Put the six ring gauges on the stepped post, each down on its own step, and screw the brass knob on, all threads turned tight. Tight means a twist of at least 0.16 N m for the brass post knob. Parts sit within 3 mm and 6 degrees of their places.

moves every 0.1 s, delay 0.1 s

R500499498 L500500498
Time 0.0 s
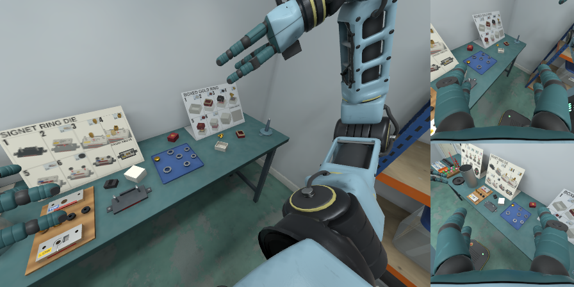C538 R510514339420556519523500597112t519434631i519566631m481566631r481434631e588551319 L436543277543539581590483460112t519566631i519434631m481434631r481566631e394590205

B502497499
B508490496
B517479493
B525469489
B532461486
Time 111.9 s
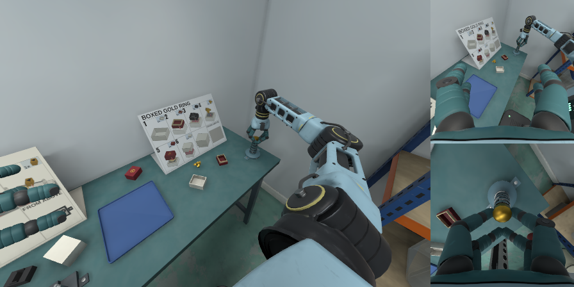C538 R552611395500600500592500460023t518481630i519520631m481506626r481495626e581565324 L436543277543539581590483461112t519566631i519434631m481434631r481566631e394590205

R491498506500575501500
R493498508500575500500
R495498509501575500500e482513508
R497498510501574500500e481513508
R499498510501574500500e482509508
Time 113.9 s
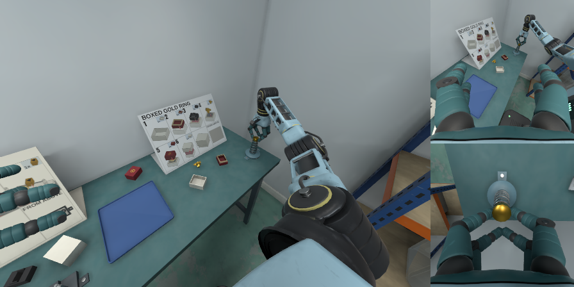C538 R558612402500600500442500581023t517480630i519519630m481506626r481495626e570575329 L436543277543539581590483460112t519566631i519434631m481434631r481566631e394590205

R502498494500525500500
R501498495500518500500
hold
R498497496
hold
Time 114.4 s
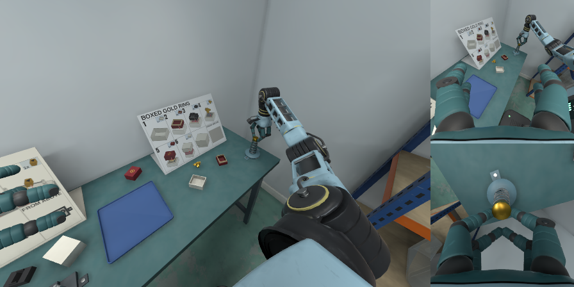C538 R559612402500600500463500593022t517481630i519518630m481506626r481495626e570575328 L436543277543539581590483461112t519566631i519434631m481434631r481566631e393590204

hold
R497497497500499500500t501514495i499478490m500490494r500510494
R497497497500496500500t500505498i500492497m500496498r500504498
R496498499500484501500t500499500i500501500m500501500r500499500
R495498501500469501500t500497500i500503500m500503500r500497500
R493498503500452500500t500495500i500505500m500505500r500495500
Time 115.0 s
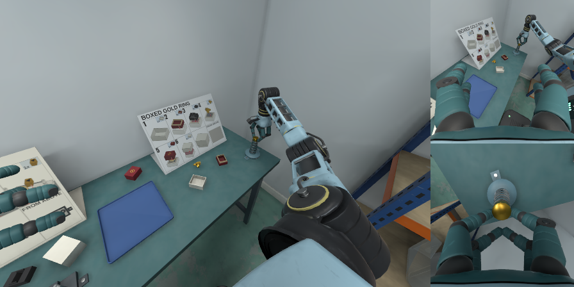C538 R558611402500600500449500586027t517478630i519521630m481507626r481493626e570575328 L436543277543539581590483461112t519566631i519434631m481434631r481566631e394590204

R493498504500443500500t502498501i500502501m500509505r500491505
R495499503500456500500t502508498i500487496m500496500r500504500
R498500501500477500500t502519494i500473489m500481492r500519492
R500499499500498500500t500524490i500465482m500470482r500530482
R502499497500512500500t500522491i500467483m500477486r500523486
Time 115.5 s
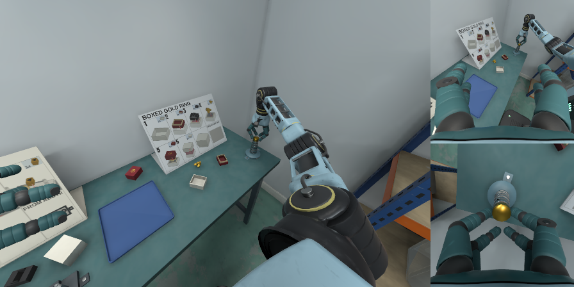C538 R557611404500600500413500550024t519479630i519519630m481505626r481495627e569573330 L436543277543539581590483461112t519566631i519434631m481434631r481566631e394590205

R504499496500526500500t500522491i500466483m500478486r500523486e500504498
R505499494500537500500m500478486e501507497
R505499494500538500500
R503499494500531500500i500467482
R502499496500519500500
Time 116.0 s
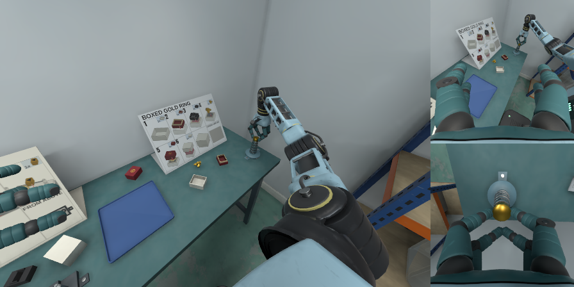C538 R558611402500600500443500582023t518480629i519519630m481505627r481495627e570574329 L436542277543539581590483461112t519566631i519434631m481434631r481566631e394590205

hold
hold
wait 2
R500498498t500511497i500482493m500488494r500512494
R500498498500499500500t500499500i500500501m500499500r500499500
R500497498500498500500t500498500i500502500m500502500r500498500
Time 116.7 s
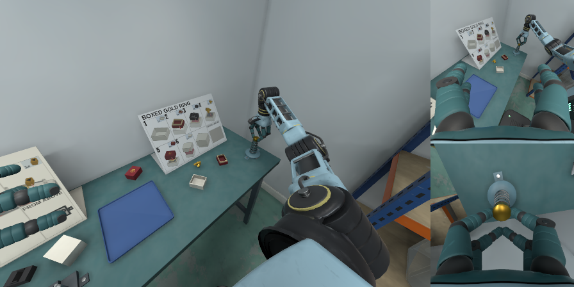C538 R558611402500600500448500586026t518479630i519520631m481506627r481494628e570575329 L436542277543539581590483461112t519566631i519434631m481434631r481566631e394590205

R500496498500497500500t500496500i500504500m500504500r500496500
R500494498501497500500t500491500i500508499m500515501r500485501
R500491498501497500500t501491501i500510500m500517503r500482503
R500484498t501496501i500506500m500516503r500483503
R502476499501499500500i500502500m500511502r500489502
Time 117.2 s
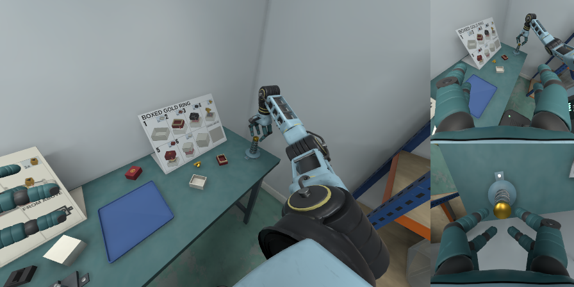C538 R558607402500600500445500583044t519470631i519530631m481524630r481476630e570574329 L436542277543539581590483461112t519566631i519434631m481434631r481566631e394590205

R507470503505500499500
R514470508510500498500r500496500
R521475513515500498500r500498500
R526482517519500498500m500502500
R528486518521500498500e524499486
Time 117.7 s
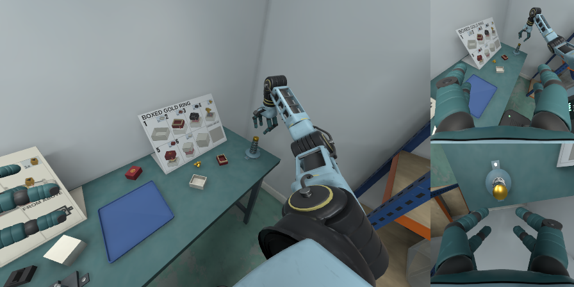C538 R565598407502599515445489583042t519471631i519529631m481528631r481472631e575570327 L436542277543539581590483460112t519566631i519434631m481434631r481566631e394590205

R528487518521500497500e521502486
R523489515518500497500
R517491511513500498500
R510494506508500499500
hold
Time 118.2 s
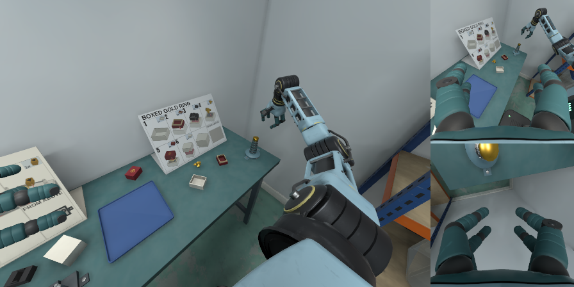C538 R574594414505593537444472578042t519471631i519529631m481529631r481471631e581571323 L436543277543539581590483460112t519566631i519434631m481434631r481566631e394590205

hold
hold
hold
hold
hold
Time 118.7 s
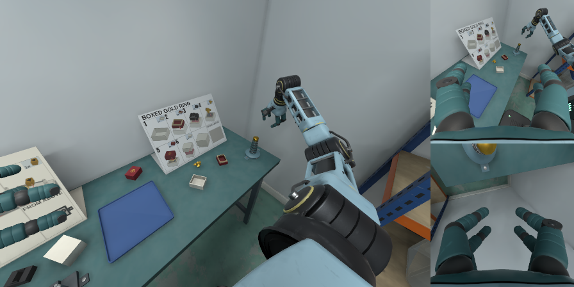C538 R574594414505592538444471578042t519471631i519529631m481529631r481471631e581571322 L436543277543539581590483461112t519566631i519434631m481434631r481566631e394590205

hold
hold
hold
hold
hold
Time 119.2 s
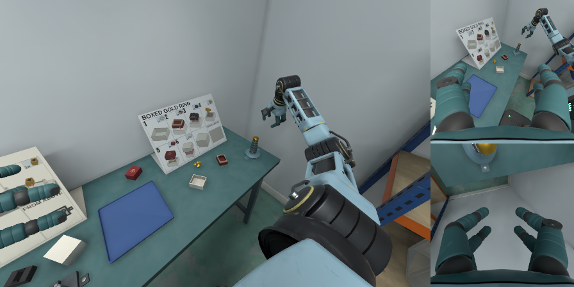C538 R574594414505592538444471578042t519471631i519529631m481529631r481471631e581571322 L436543277543539581590483461112t519566631i519434631m481434631r481566631e394590205

done
